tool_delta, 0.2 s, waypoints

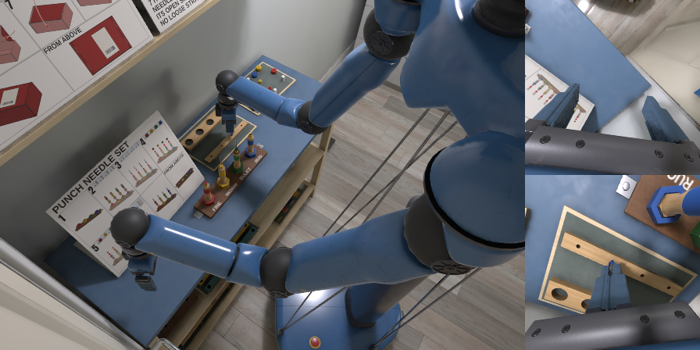R -88 1083 916, 0 100 0, 4 0 -100, 4. L -243 927 335, 0 100 0, -1 0 -100, 94. Base. Camera 1143, 2 84 55, 100 -3 0

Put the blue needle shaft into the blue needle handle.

R500500500500500500496 L500500500
